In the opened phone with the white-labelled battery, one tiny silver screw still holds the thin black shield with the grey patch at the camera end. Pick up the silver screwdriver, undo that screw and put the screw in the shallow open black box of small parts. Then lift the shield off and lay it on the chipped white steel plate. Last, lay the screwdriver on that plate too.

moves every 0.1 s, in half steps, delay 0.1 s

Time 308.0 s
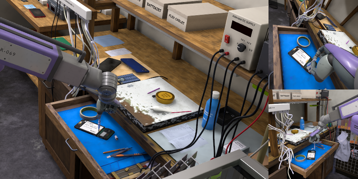C529 R491712566481598495534511593000t518539603i520556603m507533570r492529564l483531556e475650535

R496498496499602499500
R497498497500580497500
R497498497500554497500
R497502497500530497500
R497504497500520497500
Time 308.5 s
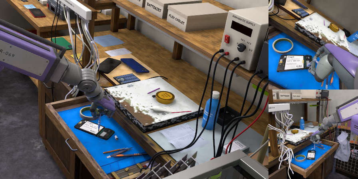C529 R491712566482598508586511550000t518539603i520556603m507533570r492529564l483531556e457649537

R499504499
hold
hold
hold
R499504499
R497508500
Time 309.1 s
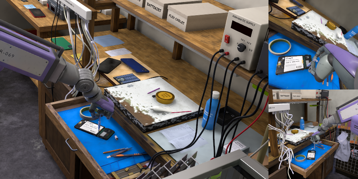C529 R491713566484598509589510545000t518539603i520556603m507533570r492529564l483531556e455650538

R499506499500494500500
R499502499500488500500
R499502499500476500500
R500502500500464500500
R501502499500458500500
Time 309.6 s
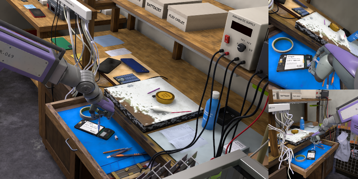C529 R490714567483598507583510555000t518539603i520556603m507533570r492529564l483531556e457650537

R501502499500456500500
R500502500500456500500
R500502500500456500500
R501502499500456500500
R501502499501456501500
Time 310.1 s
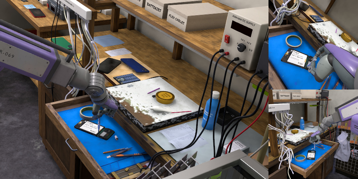C529 R491714567482598500557511581000t518539603i520556603m507533570r492529564l483531556e464651535

R500502500501456501500
R499502499500456500500
R500502500500458500500
R501502499499458501500
R501502499499456501500
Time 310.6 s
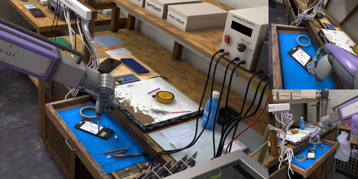C529 R491714567483598493524511596000t518539603i520556603m507533570r492529564l483531556e473652535

R500502500500456500500
R499502499501456501500
R499502499501456501500
R500502500500456500500
R500502500500456500500
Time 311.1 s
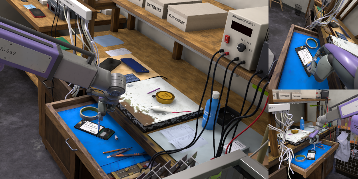C529 R491714567486598488487511599000t518539603i520556603m507533570r492529564l483531556e482652538

R499502499500456500500
R499502499500456500500
R499502499500456500500
R500502500500456500500
R500502500500456500500
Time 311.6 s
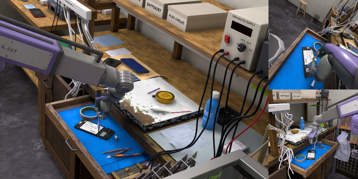C529 R491714567492598483451511587000t518539603i520556603m507533570r492529564l483531556e489653544

R500502500499456501500
R499502499499458501500
R499502499500458500500
R499502499500456500500
R499502499500456500500
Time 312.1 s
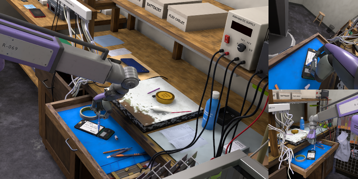C529 R491714567499598482423511563000t518539603i520555603m507533570r492529564l483531556e493653552

R499502499500456500500
R499502499500456500500
R499502499500456500500
R499502499500456500500
R499502499500456500500
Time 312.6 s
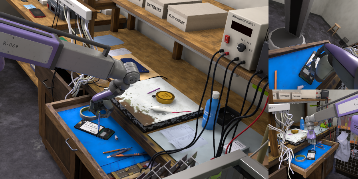C529 R491714567506598483405511530000t518539603i520555603m507533570r492529564l483531556e494653560

R499502499500458500500
R499502499500456500500
R500502497500456500500
R499502499499456499500
R499502499499458499500
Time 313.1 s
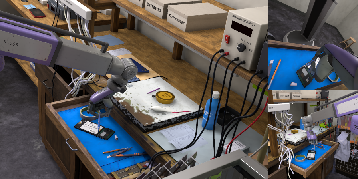C529 R491714567512598486401511494000t518539603i520555603m507533570r492529564l483531556e492653568

R499502499500466500500
R500502497500474500500
R500502497500486500500
hold
hold
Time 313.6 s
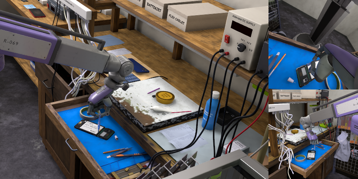C529 R491714567514598489405511472000t518539603i520555603m507533570r492529564l483531556e489653572

R499494499
R497488497500502500500
R499488499500520500500
R500492500500544500500
R503496500500572500500
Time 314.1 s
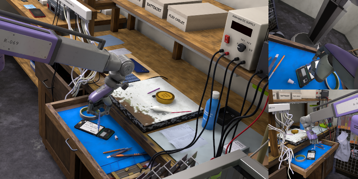C529 R490713567513598487402511481000t518539603i520556603m507533570r492529564l483531556e489652571

R501496499500592500500
R503498497500602500500
R503498497501606499500
R503498497501606499500
R500498497501608499500
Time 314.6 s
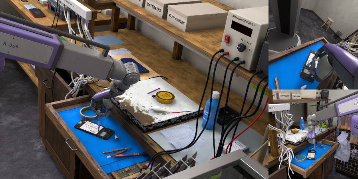C529 R491712567500598481419511558000t518539603i520556603m507533570r492529564l483531556e494652556

R501498496501608499500
R501498496501606499500
R501498496501606499500
R500498494501606499500
R499498493501606499500
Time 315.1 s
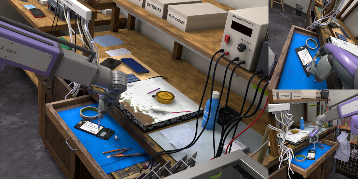C529 R491712567485598488498512599000t518539603i520556603m507533570r492529564l483531556e483651539

R497498494501606499500
R497498494500608497500
R496498493499602499500
R496496496500578497500
R497498497500554497500
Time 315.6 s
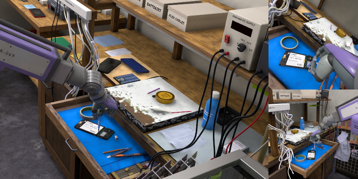C529 R491712566481598505577512563000t518539603i520556603m507533570r492529564l483531556e462649535

R499502499500532497500
R499506499499520499500
hold
hold
hold
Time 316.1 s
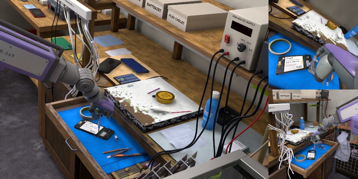C529 R491713566484598509589511545000t518539603i520556603m507533570r492529564l483531556e455649538

R499504499
R499508499
R499506499500494500500
R499502499500488500500
R499502499500474500500
R500502500500464500500
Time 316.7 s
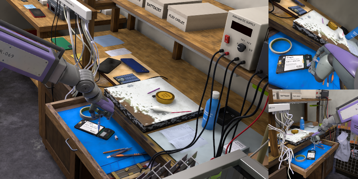C529 R491714566483598508587511548000t518539603i520556603m507533570r492529564l483531556e456650537

R500502500500456500500
R500502500500456500500
R500502500501454501500
R500502500501456501500
R501502499501456501500
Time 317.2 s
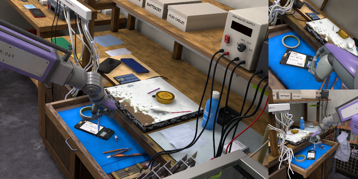C529 R490714567482598501565511575000t518539603i520556603m507533570r492529564l483531556e463651535

R499502499500456500500
R499502499500454500500
R500502500500454500500
R501502499501456501500
R500502500501456501500
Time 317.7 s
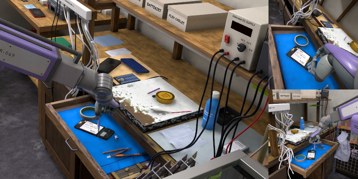C529 R491714567482598494533511594000t518539603i520556603m507533570r492529564l483531556e472651535

R500502500500456500500
R499502499500454500500
R499502499500456500500
R500502500500456500500
R500502500500456500500
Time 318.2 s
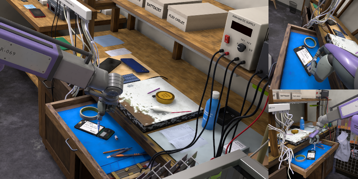C529 R491714567486598488495511599000t518539603i520556603m507533570r492529564l483531556e481652538

R500502500501456501500
R499502499501464501500
R499502499500474500500
R499502499500486500500
hold
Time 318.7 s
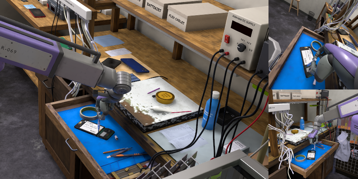C529 R491714567490598485465511593000t518539603i520556603m507533570r492529564l483531556e487652542

hold
R499502499500494500500
R499502499500486500500
R499502499500474500500
R500502500500464500500
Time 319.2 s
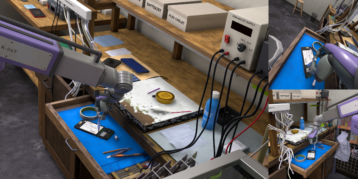C529 R491714567491598484459511590000t518539603i520556603m507533570r492529564l483531556e488653544

R500502500500458500500
R500502500500456500500
R499502499500456500500
R499502499500456500500
R499502499500456500500
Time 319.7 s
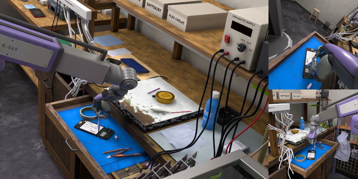C529 R491714567496598482434511574000t518539603i520556603m507533570r492529564l483531556e493653550

R500502500500456500500
R500502500500456500500
R499502499500456500500
R499502499500456500500
R499502499500456500500
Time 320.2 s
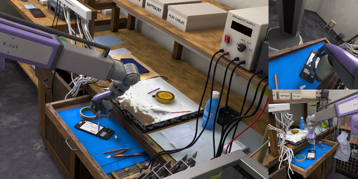C529 R491714567504598482409511541000t518539603i520555603m507533570r492529564l483531556e494653558

R499502499500456500500
R499502499499458501500
R499502499500456500500
R499502499500456500500
R499502499500456500500
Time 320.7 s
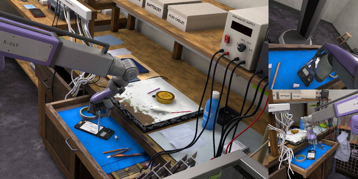C529 R491714567510598484401511505000t518539603i520555603m507533570r492529564l483531556e493653566

R499502499500458500500
R499502499500466500500
R499502499500474500500
hold
hold
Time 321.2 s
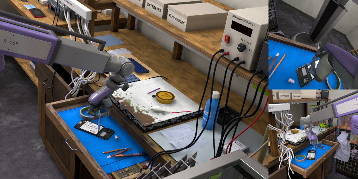C529 R491714567514598488404511474000t518539603i520555603m507533570r492529564l483531556e489653572

hold
R497494500
R496488499500502500500
R497486500500520500500
R500490500500542500500
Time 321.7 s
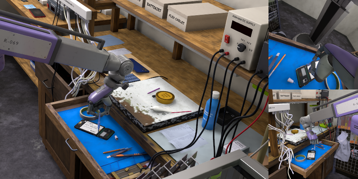C529 R490713567514598488404511474000t518539603i520556603m507533570r492529564l483531556e488652572

R503496500500570500500
R504498499500592500500
R503498497501604499500
R501498499503606500500
R501498499503606500500
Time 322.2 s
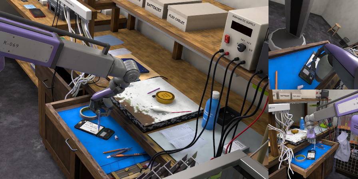C529 R491712567504598481410512543000t518539603i520556603m507533570r492529564l483531556e494652560

R503498497501606499500
R501498496500608500500
R500498494501606499500
R500498494501606499500
R500498494501606499500
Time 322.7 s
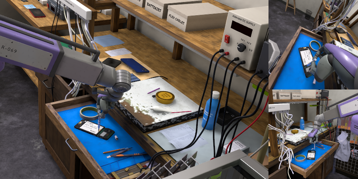C529 R491712567487598486480512597000t518539603i520556603m507533570r492529564l483531556e486651542

R499500493501608499500
R497498494500606497500
R497498494500606497500
R497498494500602497500
R496498496500580497500
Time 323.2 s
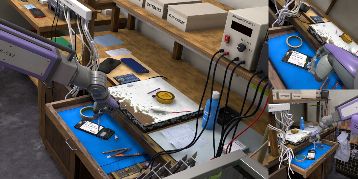C529 R491712566481598502566512575000t518539603i520556603m507533570r492529564l483531556e466649535

R497498497500554497500
R499502499500532497500
R499506499499520499500
hold
hold
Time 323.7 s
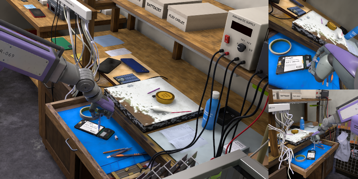C529 R491713566484598509589511545000t518539603i520556603m507533570r492529564l483531556e456649538

R499498499500500500500
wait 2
R499504499
R500508497
R500506497500494500500
R499504499500488500500
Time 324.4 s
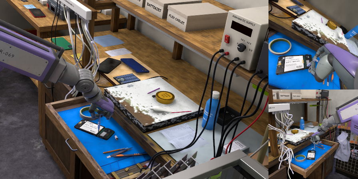C529 R491714567484598509589511545000t518539603i520556603m507533570r492529564l483531556e455650538

R499504499500474500500
R499504499500464500500
R500502500500458500500
R500502500500456500500
R500504500501456501500
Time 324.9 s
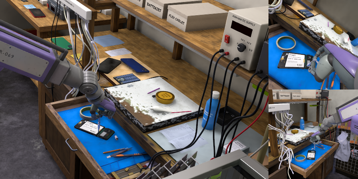C529 R491714566482598504577511563000t518539603i520556603m507533570r492529564l483531556e460650536

R500504500501456501500
R500502500500458500500
R499502499500456500500
R499504499500456500500
R500504500501456501500
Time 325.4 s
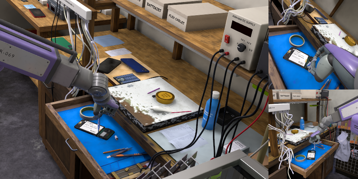C529 R491714567482598497548511587000t518539603i520556603m507533570r492529564l483531556e468651535

R500502500501456501500
R500502500500456500500
R500504500500456500500
R500504500500456500500
R499502499500456500500
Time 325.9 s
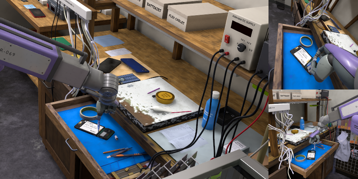C529 R491714567484598491513511599000t518539603i520556603m507533570r492529564l483531556e477652536

R499502499500458500500
R500504500501456501500
R500504500501456501500
R500502500500456500500
R499502499500456500500
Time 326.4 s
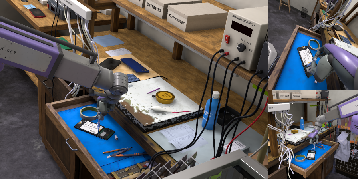C529 R491714567488598486476511596000t518539603i520556603m507533570r492529564l483531556e485652540

R499504499500456500500
R499502499500456500500
R500502500500456500500
R500502500499456501500
R500502500499458501500
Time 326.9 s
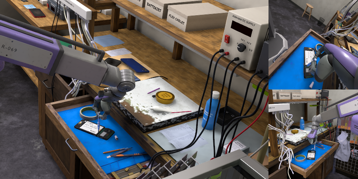C529 R491714567495598483442511581000t518539603i520556603m507533570r492529564l483531556e491653547

R499502499500456500500t502519485i503485491
R499502499500456500500
R499502499500456500500
R500502500500458500500
R499502499500456500500
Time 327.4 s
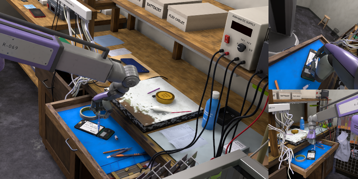C529 R491714567501598481417511554000t518539603i519556603m507533570r492529564l483531556e494653555

R499502499500456500500
R499504499500456500500
R500502500500458500500
R497502500500456500500
R499502499500456500500
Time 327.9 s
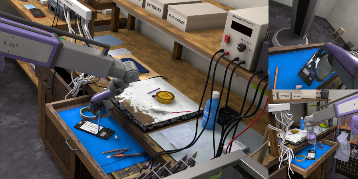C529 R491714567508598483403511520000t518539603i519556603m507533570r492529564l483531556e494653563

R499502499500456500500
R499502499500456500500
R499502499500458500500
R499502499500466500500
R499502499500476500500
